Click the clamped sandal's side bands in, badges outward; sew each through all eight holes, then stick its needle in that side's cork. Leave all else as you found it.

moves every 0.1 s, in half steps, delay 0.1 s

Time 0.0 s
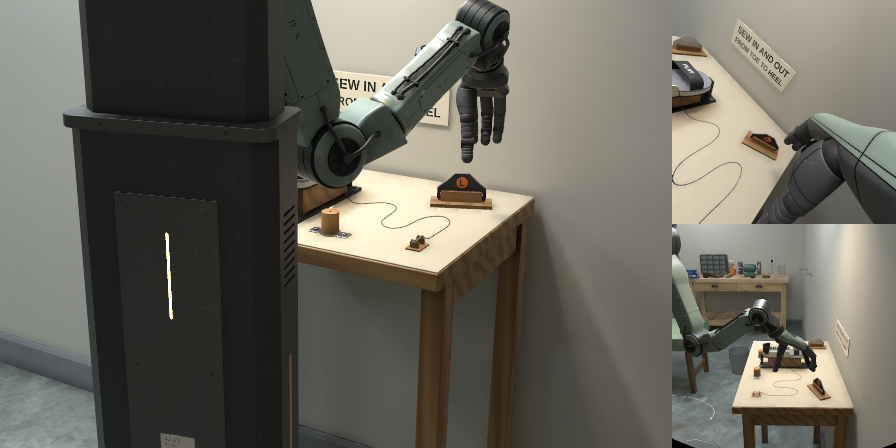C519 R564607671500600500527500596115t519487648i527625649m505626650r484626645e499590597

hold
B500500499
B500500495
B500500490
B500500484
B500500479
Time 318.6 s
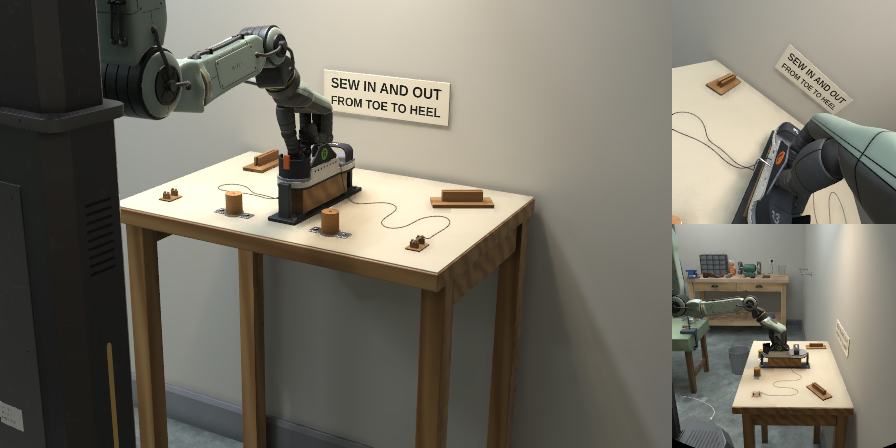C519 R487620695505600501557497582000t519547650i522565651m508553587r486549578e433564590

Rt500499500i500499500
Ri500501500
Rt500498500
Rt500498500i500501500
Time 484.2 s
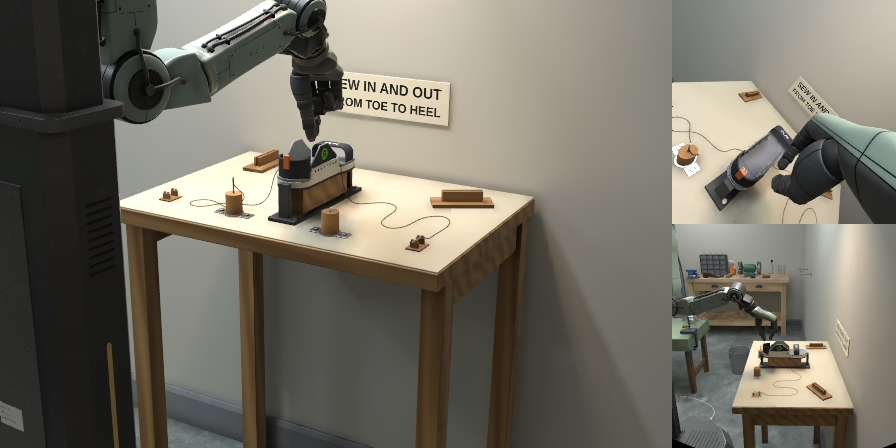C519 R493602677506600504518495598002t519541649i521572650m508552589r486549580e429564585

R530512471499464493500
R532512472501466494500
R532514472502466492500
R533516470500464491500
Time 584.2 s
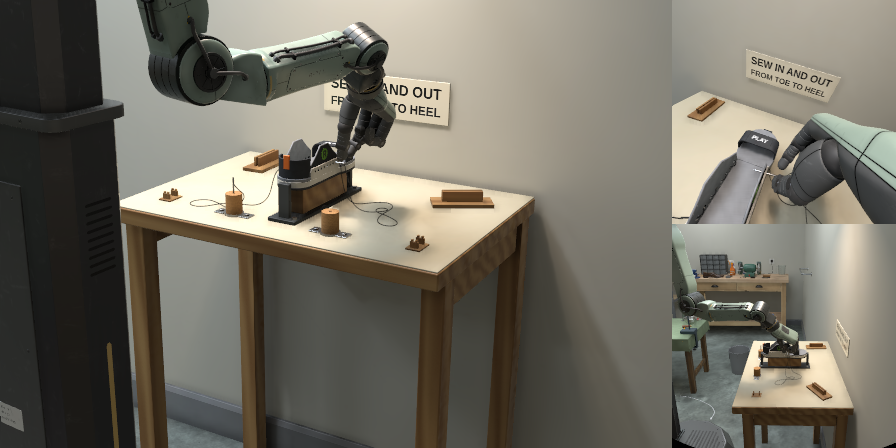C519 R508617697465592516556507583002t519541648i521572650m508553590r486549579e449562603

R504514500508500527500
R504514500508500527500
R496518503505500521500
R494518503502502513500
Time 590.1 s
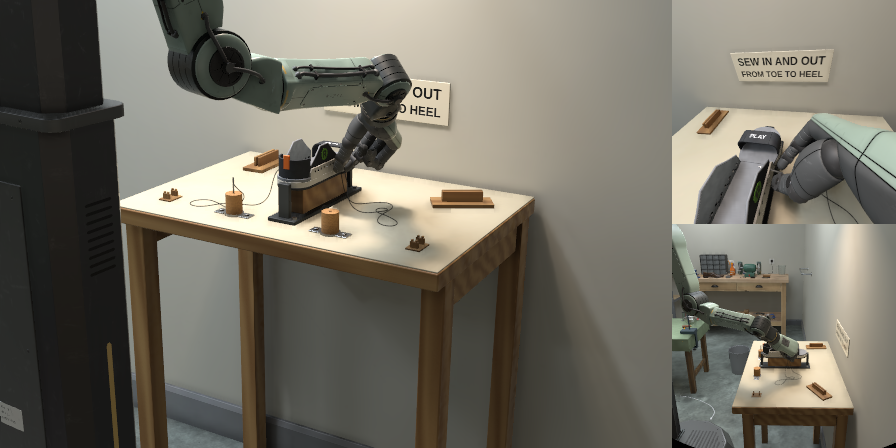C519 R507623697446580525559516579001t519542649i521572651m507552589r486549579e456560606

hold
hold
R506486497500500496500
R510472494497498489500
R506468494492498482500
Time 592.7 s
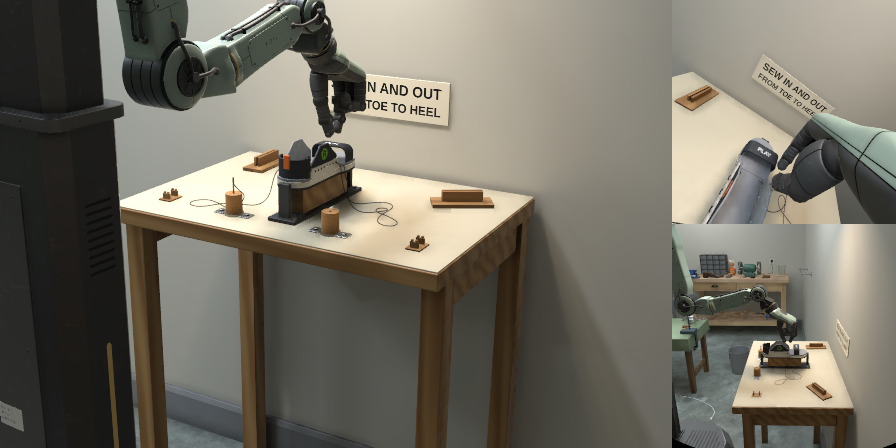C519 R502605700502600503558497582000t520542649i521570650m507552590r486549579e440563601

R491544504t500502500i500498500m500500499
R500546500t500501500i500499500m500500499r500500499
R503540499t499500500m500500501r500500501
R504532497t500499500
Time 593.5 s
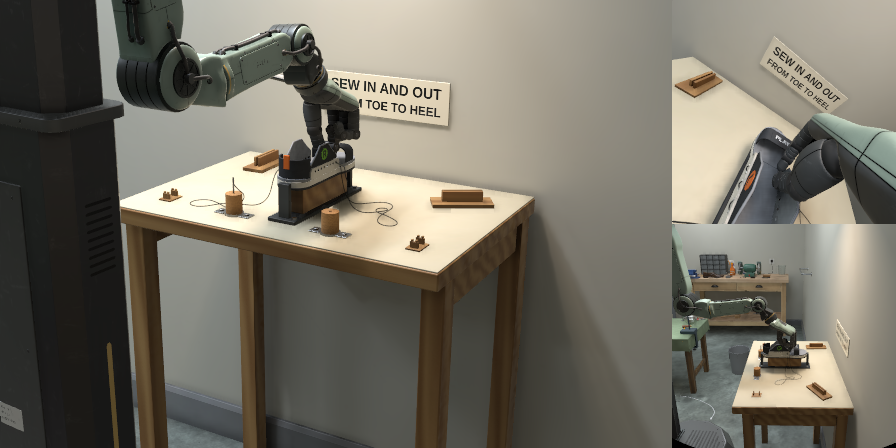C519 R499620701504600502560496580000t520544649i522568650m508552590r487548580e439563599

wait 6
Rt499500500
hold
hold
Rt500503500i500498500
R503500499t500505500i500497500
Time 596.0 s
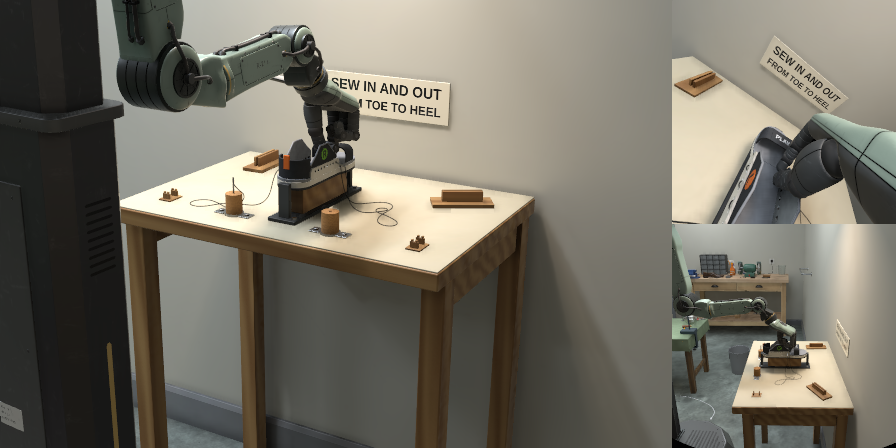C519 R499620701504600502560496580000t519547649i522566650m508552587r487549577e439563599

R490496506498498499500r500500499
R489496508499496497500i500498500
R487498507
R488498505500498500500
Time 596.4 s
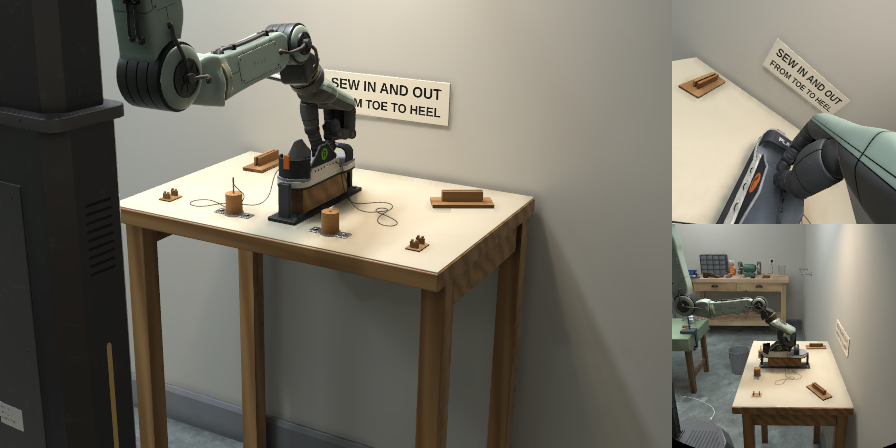C519 R498620702505600501559496581000t519547648i522567650m508552586r487549577e438563600

R488496505501496503500
R489496503
R492498502501498503500
R492498502
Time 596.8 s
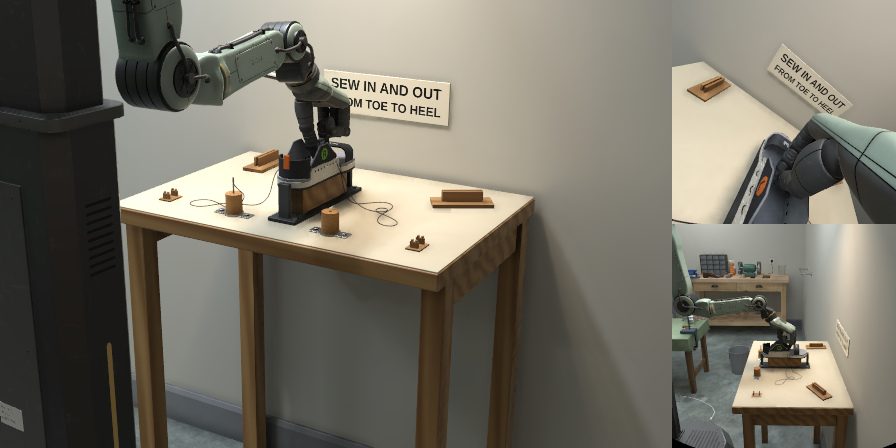C519 R495619703504600501557496582000t519547648i522566651m508552586r487549576e438563599

R494498503502500501500
R494500503
hold
hold
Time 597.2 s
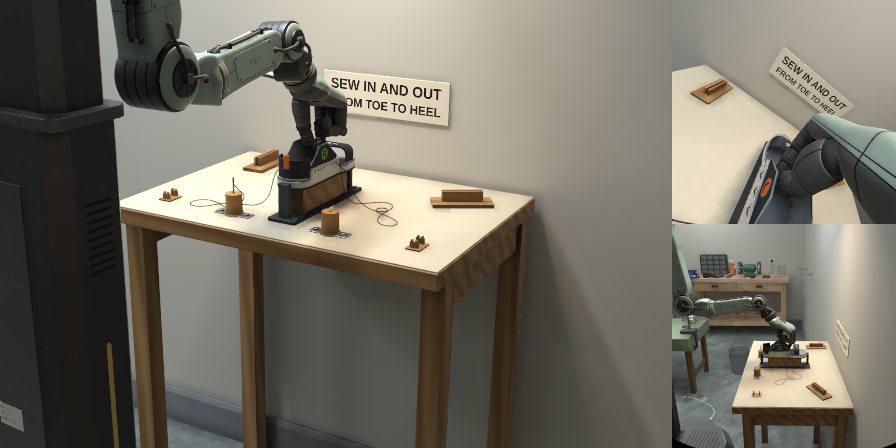C519 R493618704503600502557496582000t519547648i522566651m508552586r487549576e438564599

R500500500
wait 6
R498500499
R496498495
R495498493
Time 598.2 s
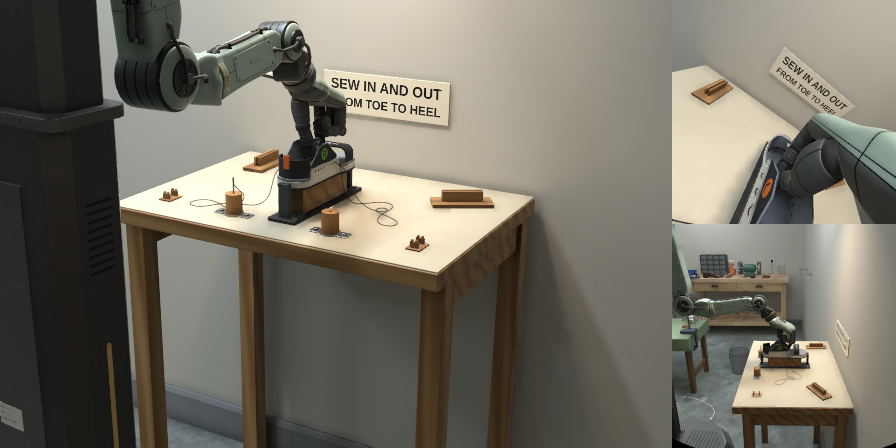C519 R493619704503600502557496582000t519547648i522566651m508552586r487549576e438564599

R495500493
R495500493
R495500493
R499500497
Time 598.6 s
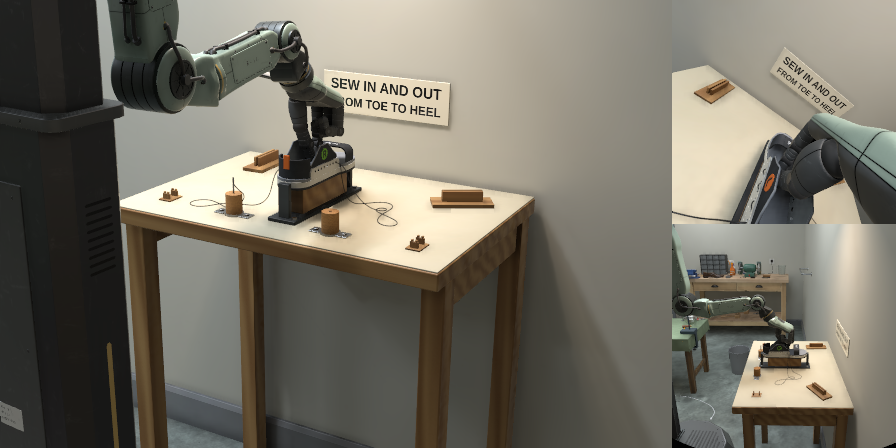C519 R492618703503600502557496582000t519547648i522566651m508552586r487549576e437564597

R503500504
hold
hold
hold
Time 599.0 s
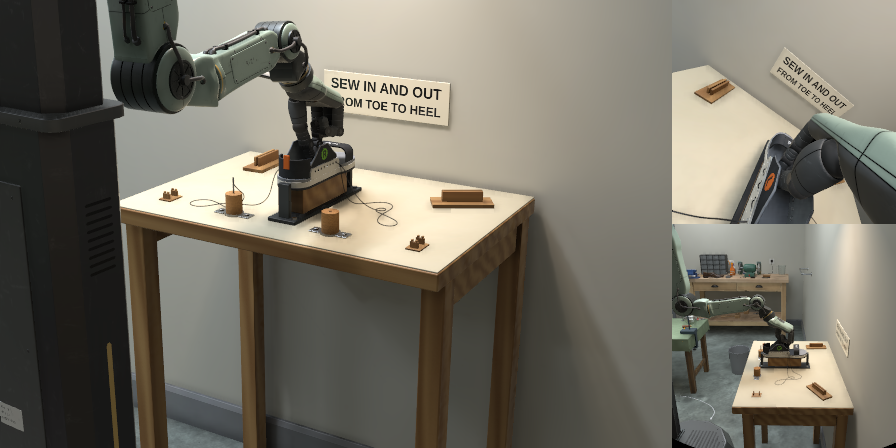C519 R492618703503600502557496582000t519547648i522566651m508552586r487549576e437564597

hold
hold
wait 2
R500498500497500496500
R500498500496500495500
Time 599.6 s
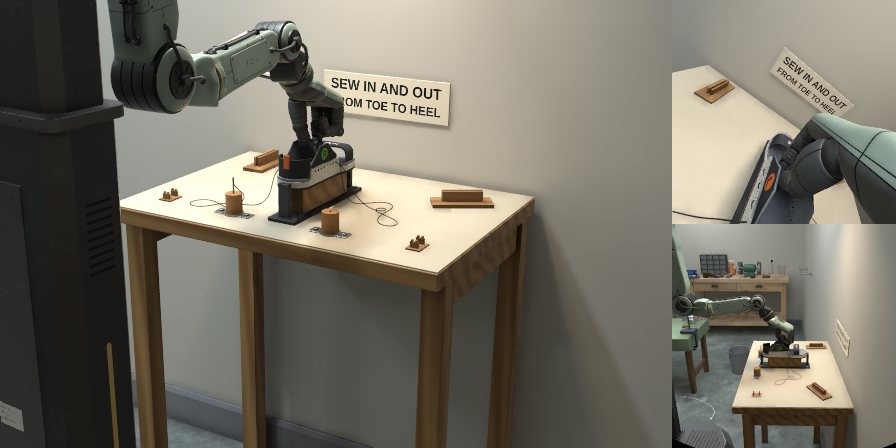C519 R492618703503600502557496582000t519547648i522566651m508552586r487549576e437564597

R503500499496500495500
R503502499497500494500
hold
hold
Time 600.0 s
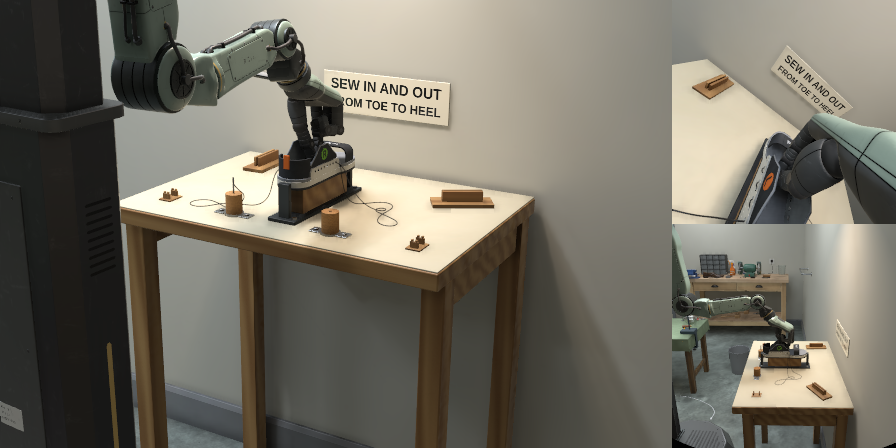C519 R492618702508600499556496582000t519547648i522566651m508552586r487549576e437564598

hold
hold
hold
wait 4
R503500499497500496500
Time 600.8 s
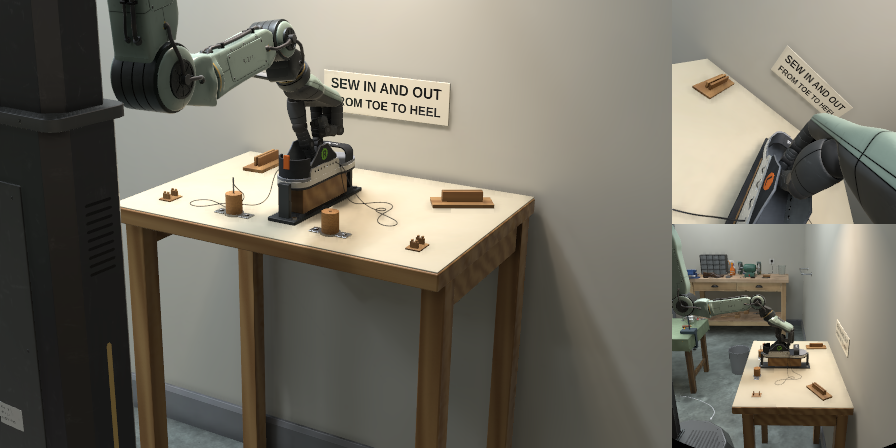C519 R492618702508600499556496582000t519547648i522566651m508552586r487549576e437564598

R503500499494500494500
R500500500496500495500
R501502498497500496500
R501502498497500496500
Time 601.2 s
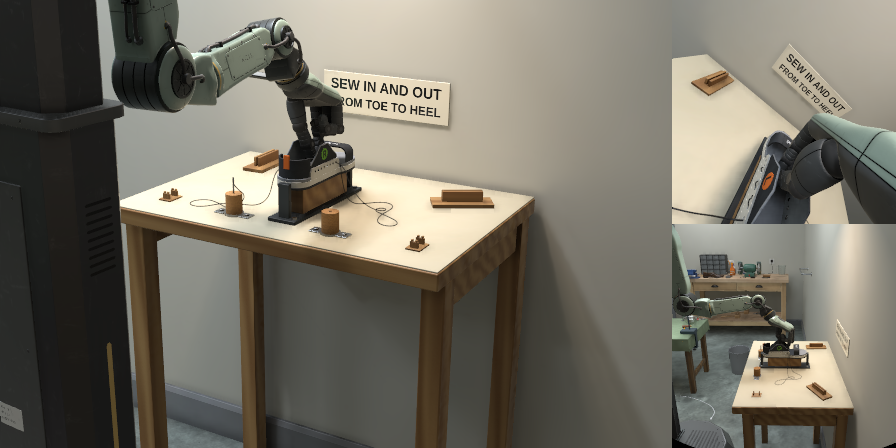C519 R493618702511599497556496583000t519547648i522566651m508552586r487549576e437564599

hold
hold
hold
hold
hold
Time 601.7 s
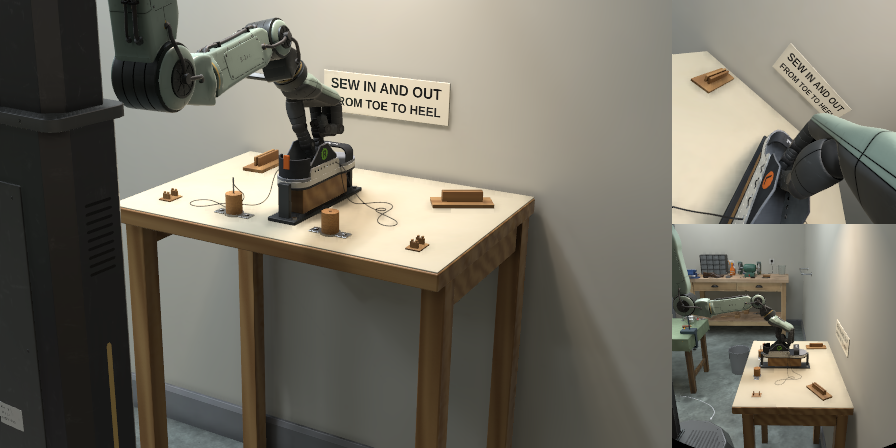C519 R493618702513599496556496583000t519547648i522566651m508552586r487549576e437564599

hold
R501502498503500506500
R503504499508500511500
R504504497509500512500
R504502497508500511500
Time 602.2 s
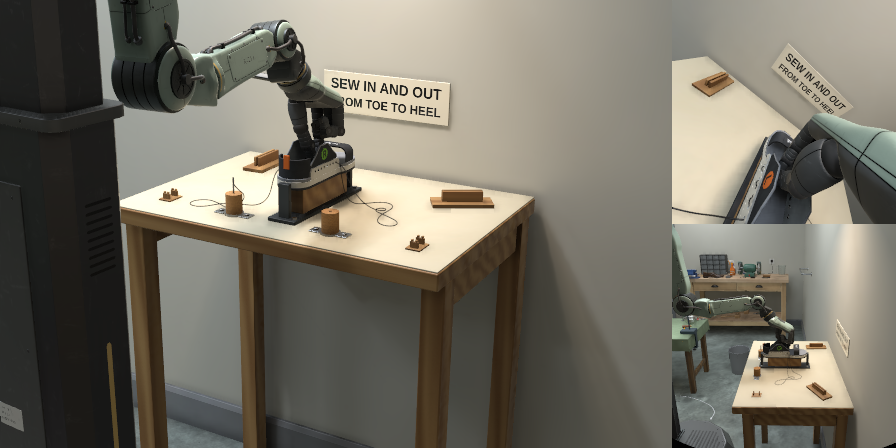C519 R493619702509600498556497583000t519547648i522566651m508552586r487549576e437564598

R501500498505500507500
R500500500
R499502502499500497500
R496500503
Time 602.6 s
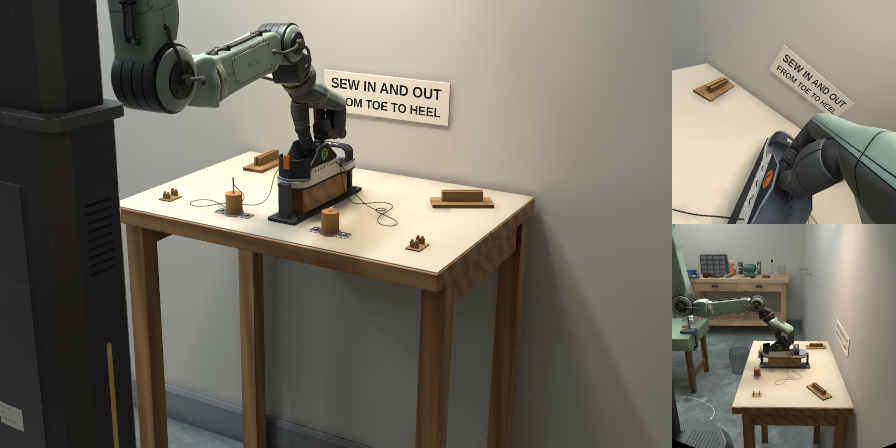C519 R493619702503600502557496582000t519547648i522566651m508552586r487549576e437564597

R496500503497500494500
R497500501494500490500
R497500501495500493500
hold
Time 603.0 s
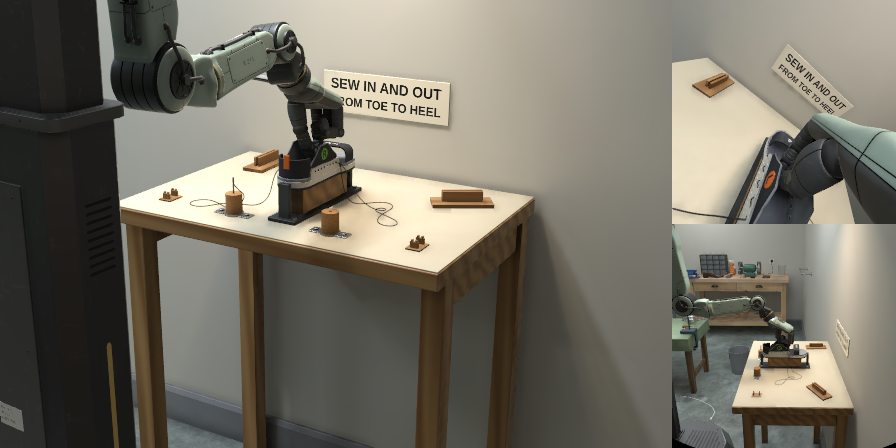C519 R492619702509600499556496583000t519547648i522566651m508552586r487549576e437564598

hold
hold
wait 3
R500496500
R500494500498500499500
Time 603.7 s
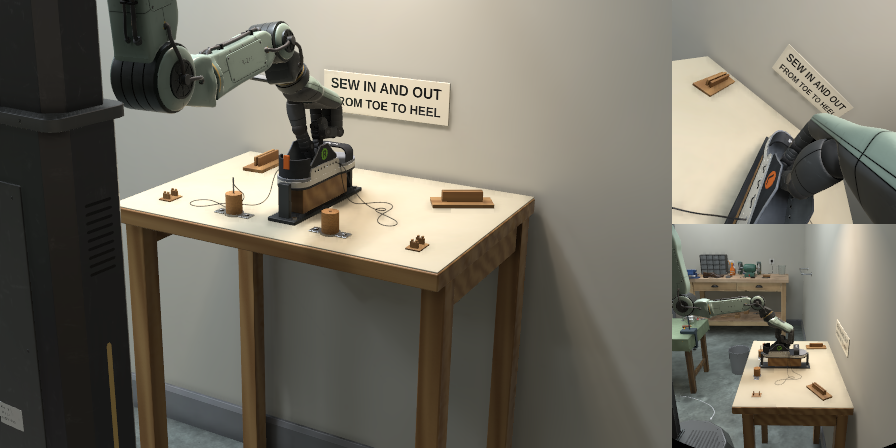C519 R492619702509600499556496583000t519547648i522566651m508552586r487549576e437564598

R499496502496500498500
R499496502
R500498500499500497500
hold
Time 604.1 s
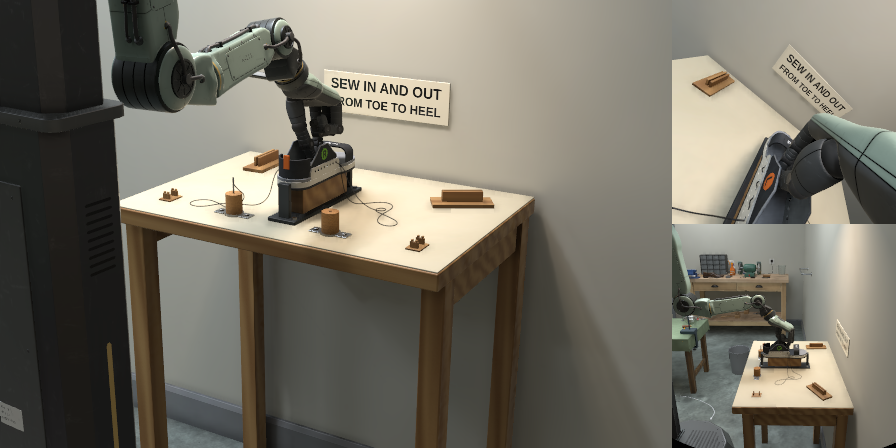C519 R492618702510599497556497583000t519547648i522566651m508552586r487549576e437564599

hold
hold
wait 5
R501502498
R504502497
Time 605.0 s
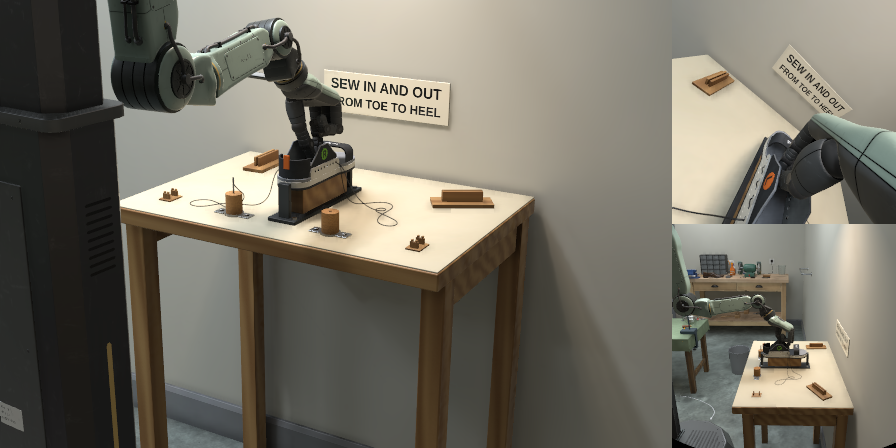C519 R492618702511599497556496583000t519547648i522566651m508552586r487549576e437564598

R504500497498500499500
hold
R500500500
hold
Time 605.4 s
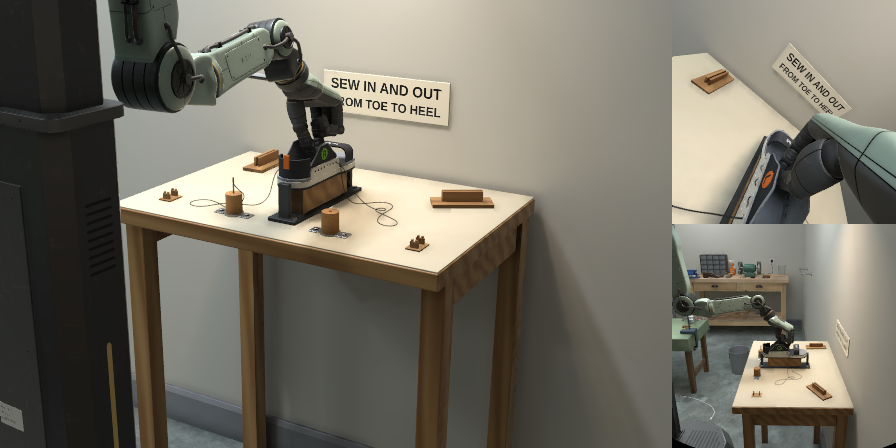C519 R493618702512599496556496583000t519547648i522566651m508552586r487549576e437564598

hold
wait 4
R501500498499500497500
R503502499497500496500
R503502499497500496500
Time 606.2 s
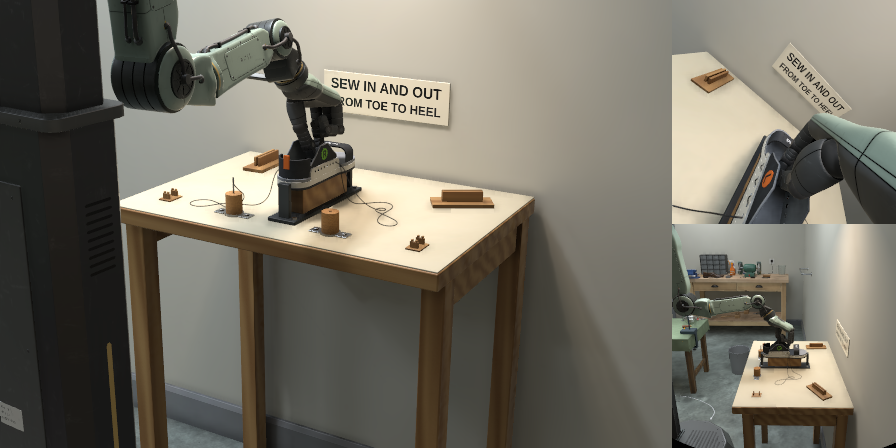C519 R493619702513599496556496583000t519547648i522566651m508552586r487549576e437564598

R503502499497500496500
R501502498496500495500
R503502499
R503500499499500497500
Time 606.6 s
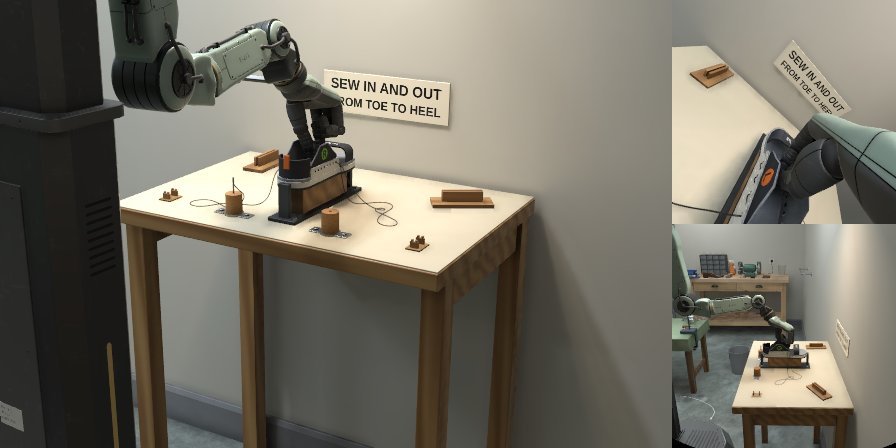C519 R494619701516599493556497583000t519547648i522566651m508552586r487549576e437564599

hold
hold
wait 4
R501502498
R504504497
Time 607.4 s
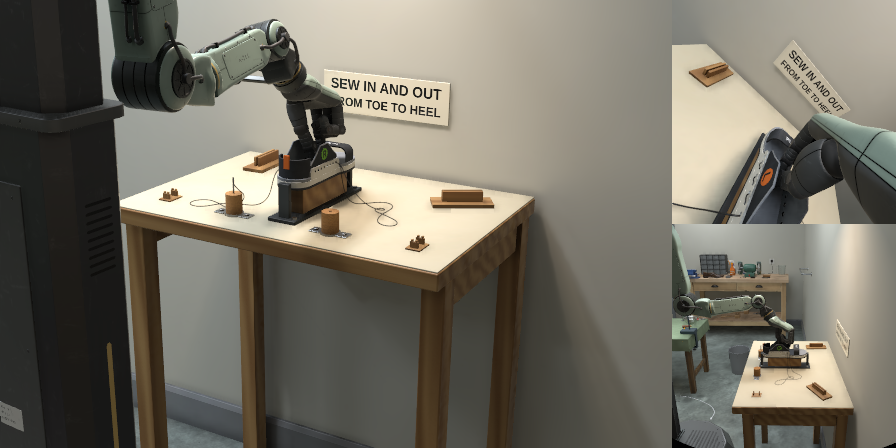C519 R494619701517598493556496583000t519547648i522566651m508552586r487549576e437564599

R506502497
R506500497
hold
hold
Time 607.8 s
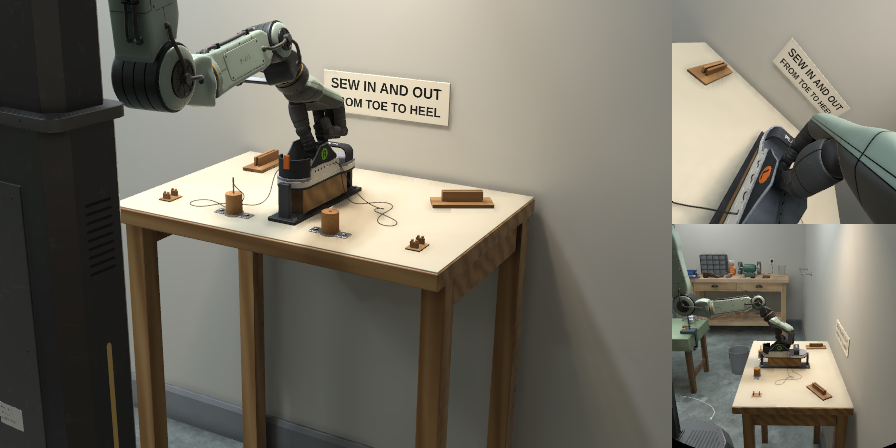C519 R495620701517598493556496583000t519547648i522566651m508552586r487549576e437564599

hold
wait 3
R505502496
R510502494501500503500
R510502494503500504500
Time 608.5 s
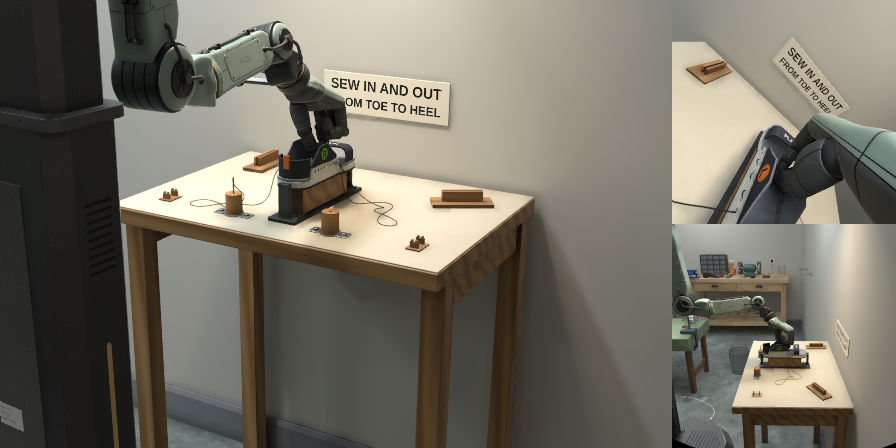C519 R496620700516598493556496583000t519547648i522566651m508552586r487549576e437564598

R510502494503500504500
R507502495
hold
hold
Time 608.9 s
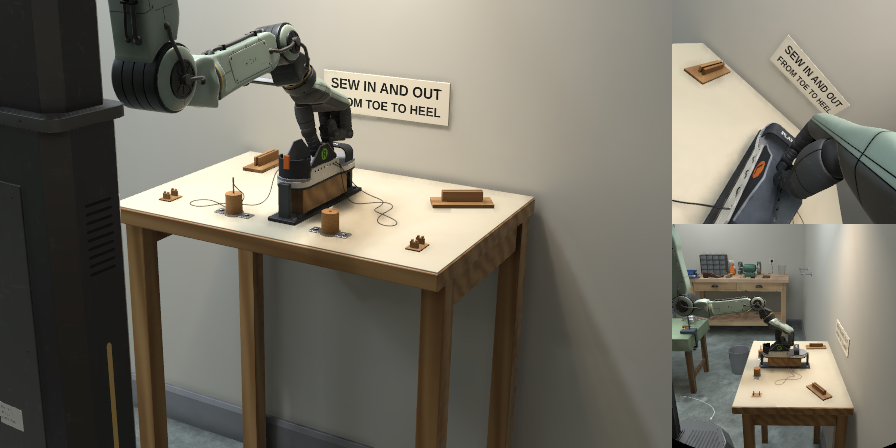C519 R497620699514599495556496583000t519547648i522566651m508552586r487549576e437564598

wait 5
Rt500501500
Rt499500500i500499500
Rt500499500i500501500
hold
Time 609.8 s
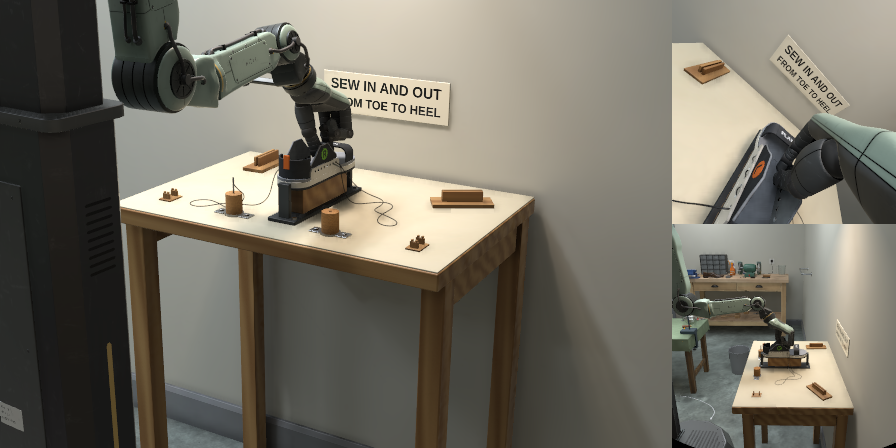C519 R497620699514599495556496583000t519547649i522566651m508552586r487549576e437564598

Rt500498500i500502500
Rt500498500i500502500
Rt500497500i499503500
Rt500497500i499504500
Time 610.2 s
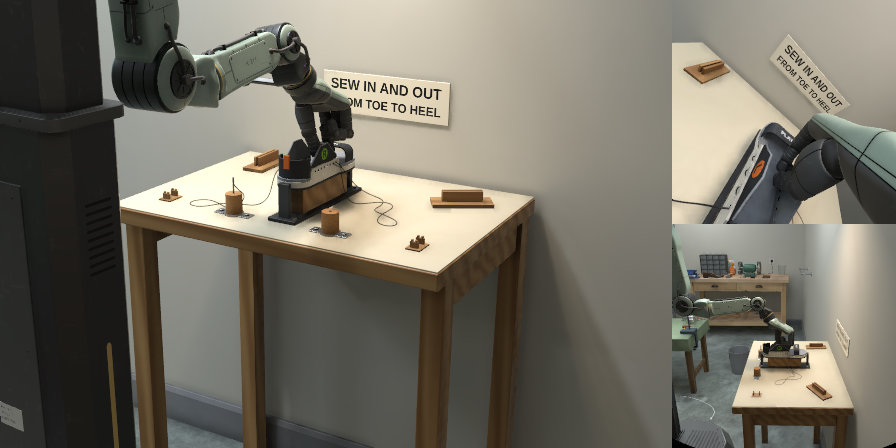C519 R497620699514599495556497583000t519546648i522567650m508552586r487549576e437564598

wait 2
Rt500498500
hold
Rt501500500i500499499m500500503r500500503
R497490501t500501500m500500502r500500502
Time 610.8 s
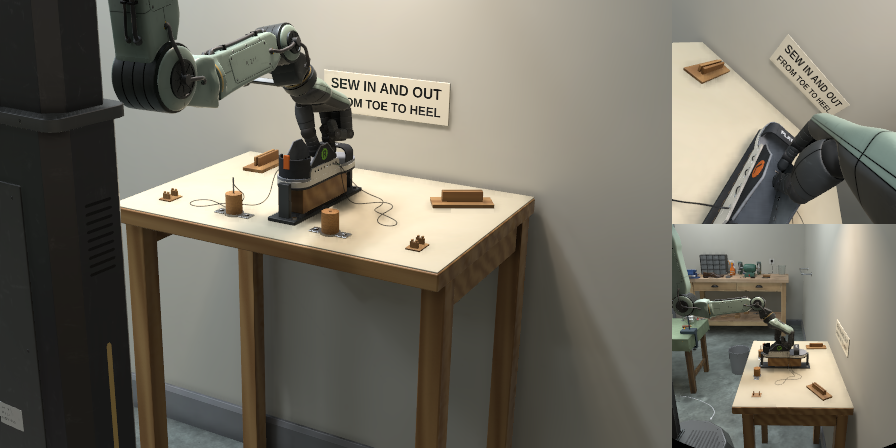C519 R497620699514599495556497583000t519543648i521570650m508552586r487549576e437564598

R494472503m500500501r500500501
R493452505t500501500i500499500m500500498r500500499
R495438504
R510442494503500504500t500499501i500501501m500500502r500500502
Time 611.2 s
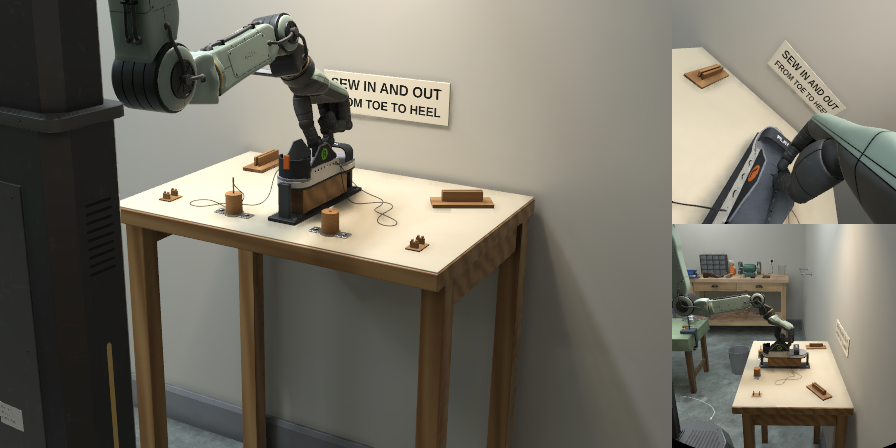C519 R496614700514599495556496583000t519544648i522569649m508552588r487548578e437564598

R538462477507500508500t500500501m500500502r500500501
R551494469509498512500r500500501
R545526472510498515500t500499500i500501500
R535542478510500515500t500497500i499502500m500500501r500500501
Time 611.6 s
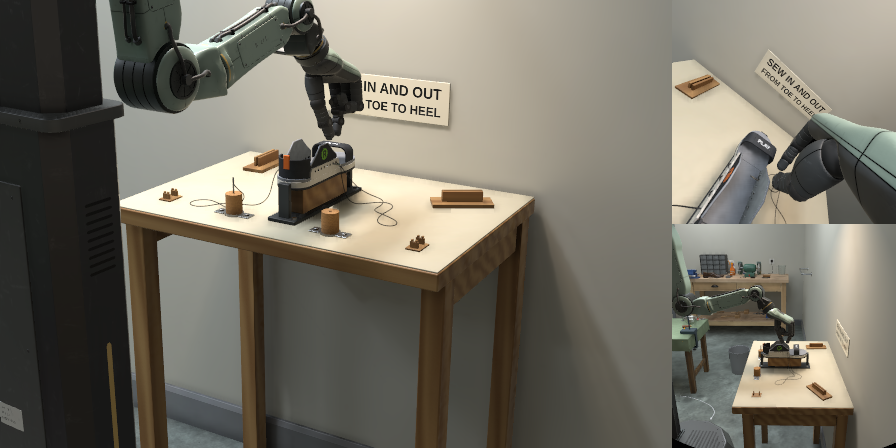C519 R503606696509600499556496583000t519544649i522570650m508552589r487548579e438564598

R527542485511500513500
R517530489509500509500
Ri500501500
R501502498
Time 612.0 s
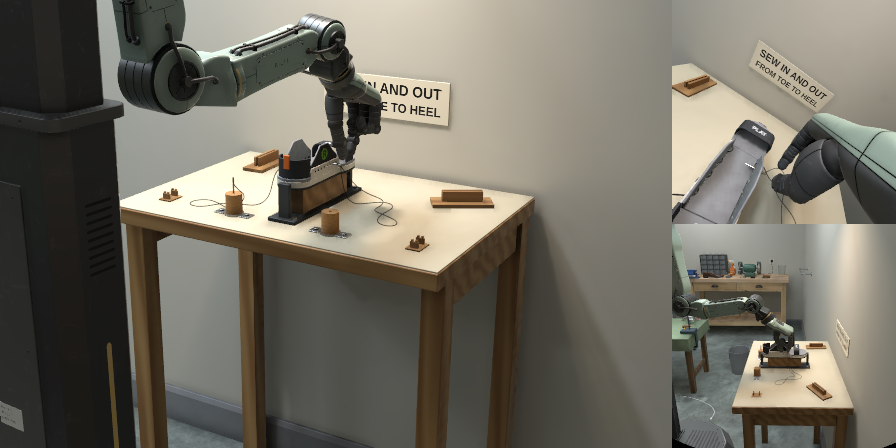C519 R508615693499600507556495583002t519541649i521571650m508552590r487548580e440564597

hold
hold
hold
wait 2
R500504500503500511500
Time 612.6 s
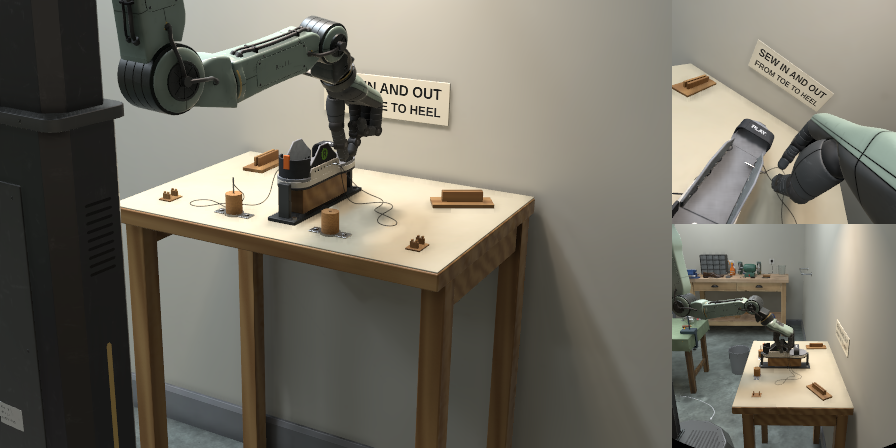C519 R509615693499600507556495583002t519541649i521572650m508552590r487548580e440564597

R501508503506500522500
R503508504508502527500
R501510503507502529500
R501510503508502527500
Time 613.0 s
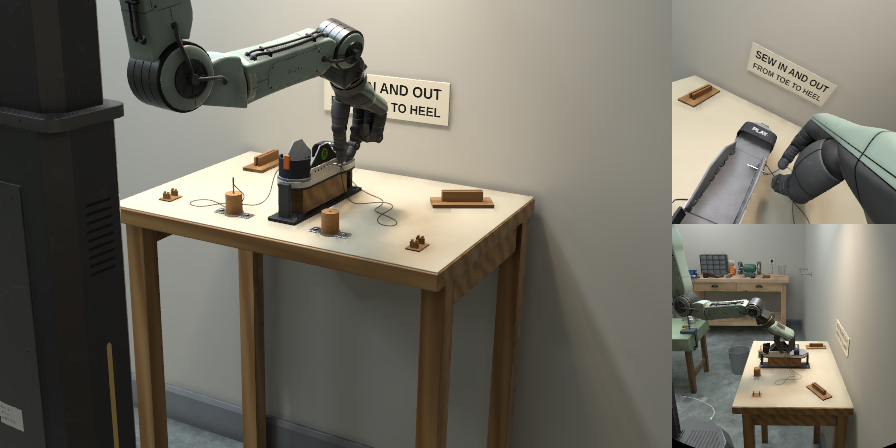C519 R508616693482598511557501582002t519541649i521572650m508552590r487548580e443563599

R501508503508502527500
R499508502508502527500
R499510502506502526500
R501512503505502528500
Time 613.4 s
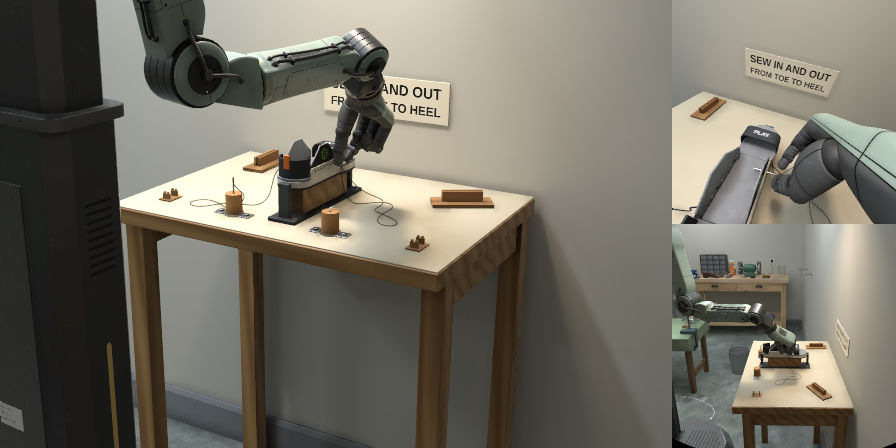C519 R507618694465592516557507582002t519541649i521572650m508552590r487548580e448562602

R501512503506502526500
R496514503506502519500
R492516502503502511500
R494510503502500505500
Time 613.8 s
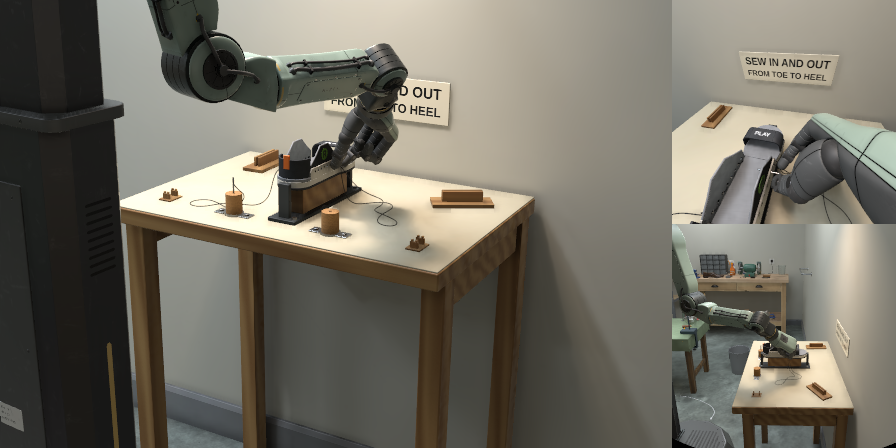C519 R506621695448583521556515581002t519541649i521572650m508552590r487548580e454561604

hold
R500500500
hold
hold
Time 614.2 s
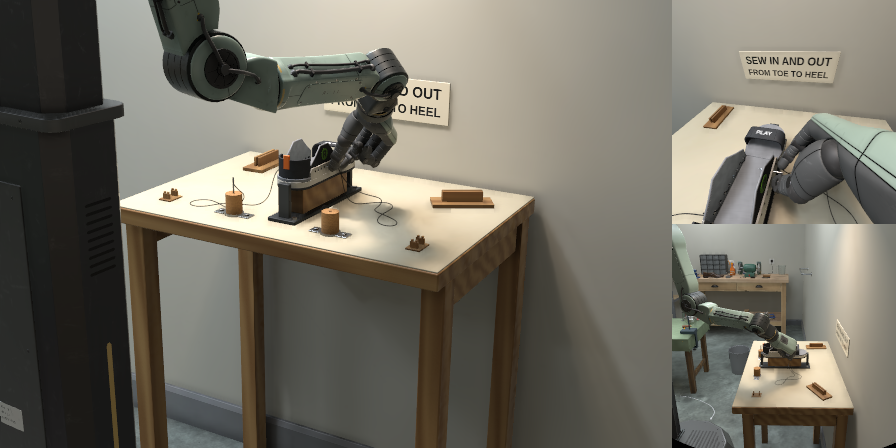C519 R505622695446582521556516582002t519541649i521572650m508552590r487548580e454560605

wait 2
Rt500501500
Rt500505500i500496500
Rt500506500i500495500
Rt500506500i501495500
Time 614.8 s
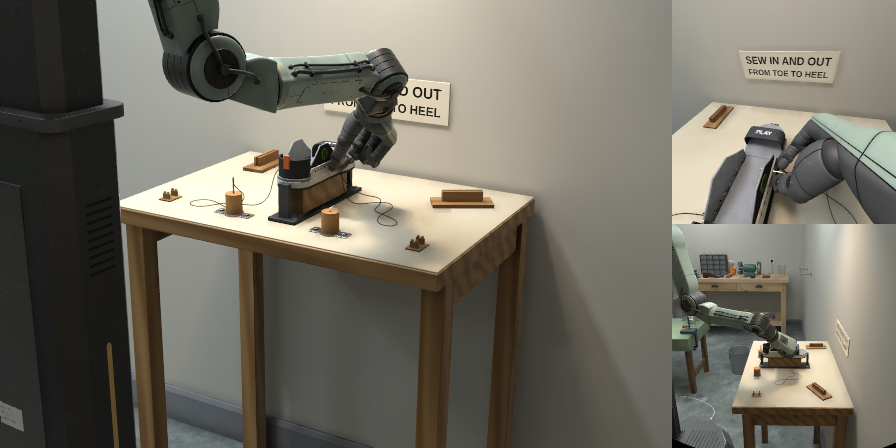C519 R505622695446582521556516582000t519542649i521571650m508552590r487548580e454560605

Rt500505500i501495500
Rt500505500i501495500
Rt500504499i500496499
Rt501508498i501492498m500500497r500500497
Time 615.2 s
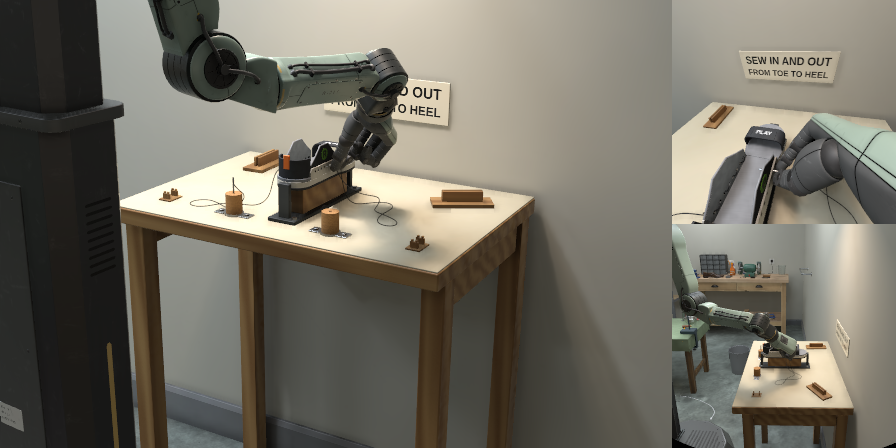C519 R505622695446582521556516582000t519547649i522567651m508552590r487548580e454560605

Ri501492497m500499496r500500496
Ri501492498
Rm500500496r500500496
Rm500500496
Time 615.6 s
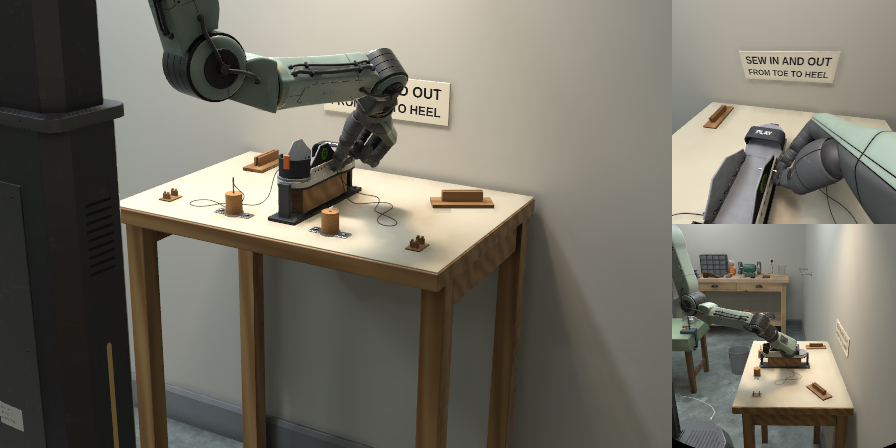C519 R505622695446582521556516582000t519548649i522566651m508551586r487548576e454560605

hold
Rm500501497r500501498
hold
R501504498
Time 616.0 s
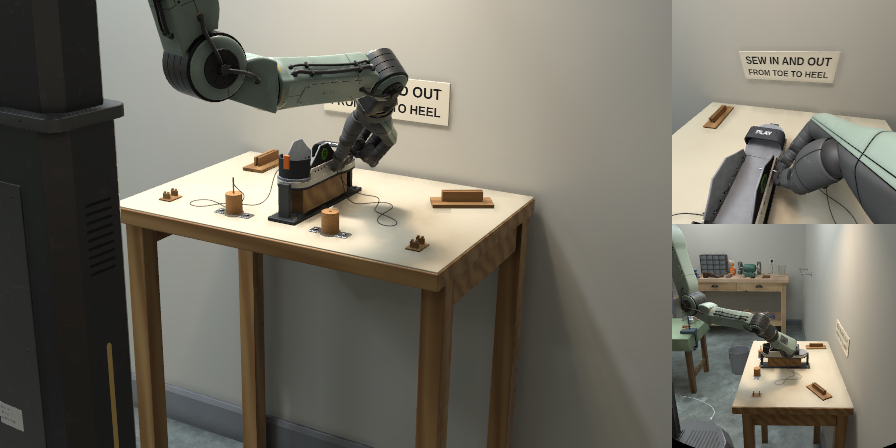C519 R505622695446582521556516582000t519548650i522566651m508552581r487549573e454560605

R504506497
R504504497
hold
R500502500
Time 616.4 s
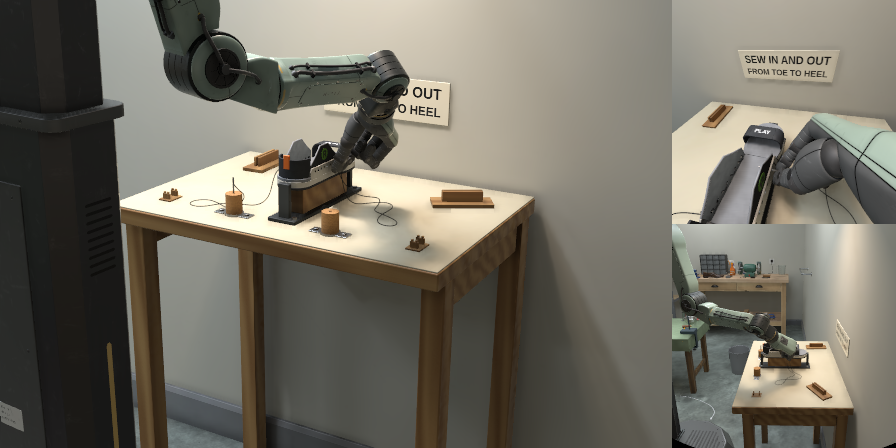C519 R506623695446582521556516582000t519548650i522566651m508553581r487550572e455560605

R500502500
hold
hold
hold
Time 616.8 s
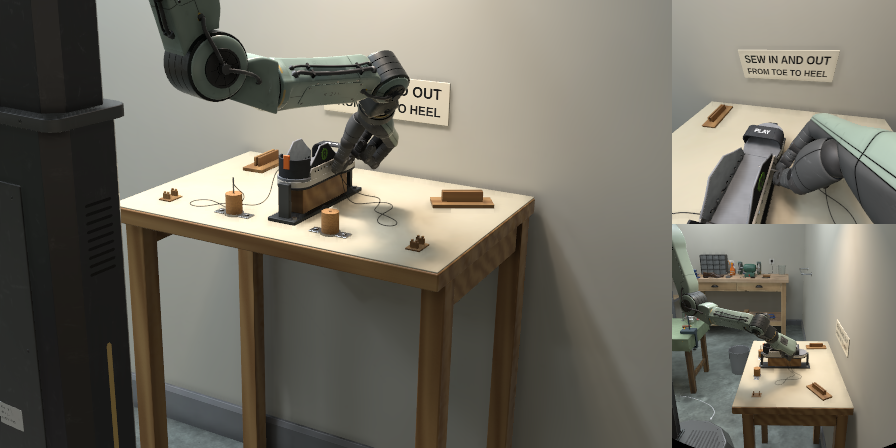C519 R506623695446582521556516582000t519548650i522566651m508553581r487550572e455560605

hold
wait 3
R501502498
R504502497
hold
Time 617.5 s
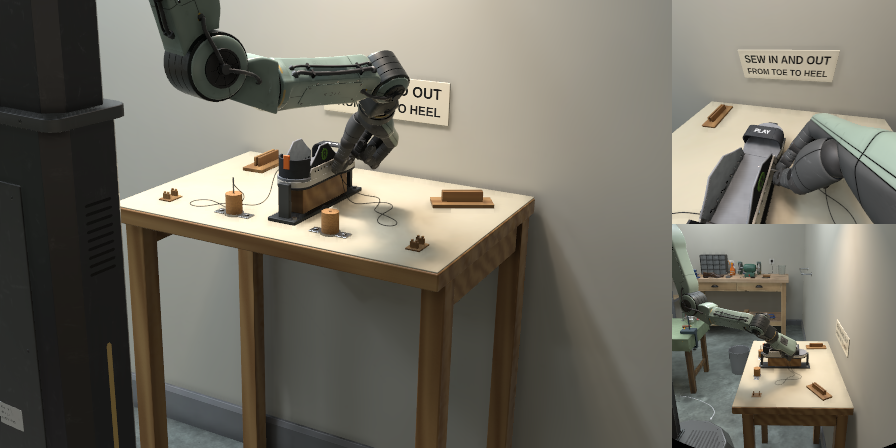C519 R506623695446582521556516582000t520548650i522566651m508553581r487550572e455560605

Rr500501499
Rt500505498i501495498m500500502r500500501
Rt499499499i500501499m500500506r500499505
Rt499494499i499506500m500500507r500499507
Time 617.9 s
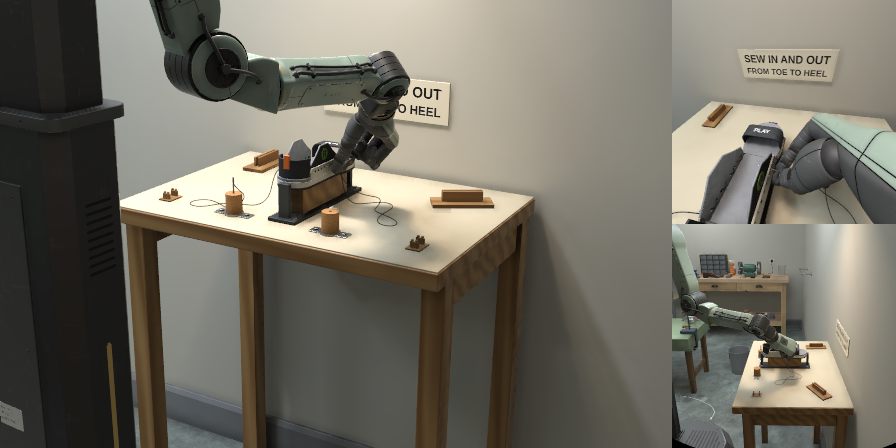C519 R506623695446582521556516582000t520548650i522566651m508553581r487550572e455560605

Ri499505499m500500507r500499506
Rt500495500
Rt500498500i500501500
Rr500500501
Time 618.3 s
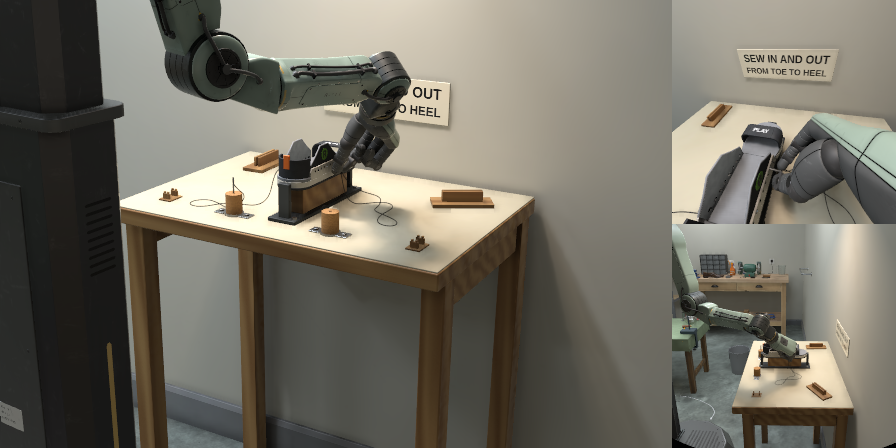C519 R506623694446582521556516582000t519542649i521570650m508553589r487548579e455560605

hold
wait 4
R500502500503500506500t500499500i500501500
R500502500507500513500
R502500501509500516500t500499500
